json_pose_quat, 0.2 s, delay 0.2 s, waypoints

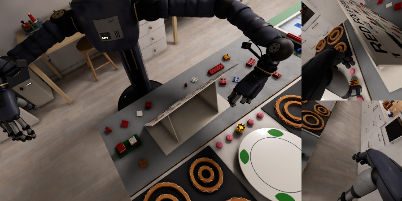R 610 -226 335, 0 0 -100, 97 25 0, 96, tips 15 -12 123, 21 106 124, 4 106 125, -13 107 122, -28 104 102. L 514 538 161, 0 0 -100, -56 83 0, 52, tips 15 -13 125, 24 -80 125, 7 -80 125, -10 -40 66, -22 -39 60. Base. Camera 893 267 796, -55 -12 -83, 4 98 -17
{"right": {"position": [0.610, -0.226, 0.335], "rotation": [0.000, -0.611, -0.792, 0.002], "gripper": 0.096, "thumb": [0.015, -0.012, 0.123], "index": [0.021, 0.106, 0.124], "middle": [0.004, 0.106, 0.125], "ring": [-0.013, 0.107, 0.122], "little": [-0.028, 0.104, 0.102]}, "left": {"position": [0.514, 0.538, 0.161], "rotation": [0.001, -0.291, 0.957, 0.001], "gripper": 0.052, "thumb": [0.015, -0.013, 0.125], "index": [0.024, -0.080, 0.125], "middle": [0.007, -0.080, 0.125], "ring": [-0.010, -0.040, 0.066], "little": [-0.022, -0.039, 0.060]}, "base": [0.000, 0.000, 0.000]}

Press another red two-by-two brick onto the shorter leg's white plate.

{"right": {"position": [0.610, -0.227, 0.334]}, "left": {"position": [0.442, 0.576, 0.098], "rotation": [0.002, -0.188, 0.982, 0.000], "gripper": 0.053, "index": [0.024, -0.079, 0.125], "ring": [-0.010, -0.041, 0.065], "little": [-0.021, -0.039, 0.060]}}
